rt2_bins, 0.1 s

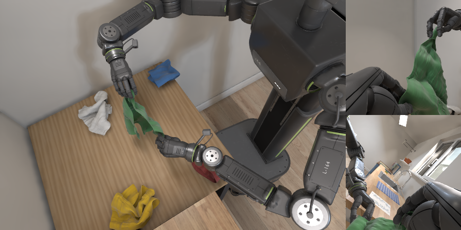R 570 -111 1168, 1 52 -85, 3 85 52, 0, tips 9 48 98, 18 39 103, 1 50 107, -11 40 102, -23 43 92. L 533 7 1023, 25 -82 -51, -85 7 -53, 0, tips 13 -37 103, 18 -48 106, 3 -44 104, -10 -40 102, -24 -42 92. Base. Camera 567 368 1802, -11 -48 -87, -92 38 -9

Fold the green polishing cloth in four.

0 132 124 127 129 132 117 255 128 128 128 128 128 128 128 128 128 128 128 128 128 128 128 132 129 131 134 126 125 255 128 128 128 128 128 128 128 128 128 128 128 128 128 128 128 128 128 128
